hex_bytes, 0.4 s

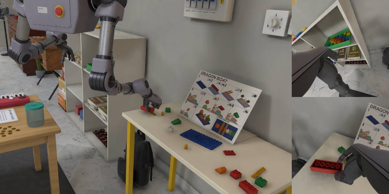R 63 602 1447, -10 95 29, 89 -4 45, 15, tips 13 25 124, 22 66 125, 5 45 63, -12 43 56, -28 40 51. L -526 429 1824, 0 100 0, -39 0 -92, 96, tips 15 12 123, 26 -105 124, 5 -106 125, -16 -106 122, -40 -102 103. Base. Camera 647, 2 34 94, 100 -5 0

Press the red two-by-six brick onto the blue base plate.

76E80564B7793444F1FF180481080B800800800800800800800800800800800800800800800800800800000800800800800800800800800800800800800800800800800800800
